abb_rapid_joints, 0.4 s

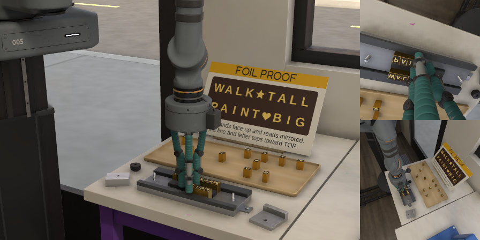R joints -10 -32 67 115 0 -3 49, 443 232 41, 0 0 -100, -11 -99 0, 20. Torso joints 874. Camera 1333 -431 587, -77 55 -34, 58 81 -1
MoveAbsJ [-10.1,-31.7,67.2,115.1,0.1,-3.0,49.4], vmax, fine, tool0;
g_MoveTo 20.4;
Set_torso [874.0];

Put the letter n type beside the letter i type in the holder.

MoveAbsJ [-9.9,-32.0,67.4,115.0,1.4,-3.4,48.4], vmax, fine, tool0;
g_MoveTo 30.5;
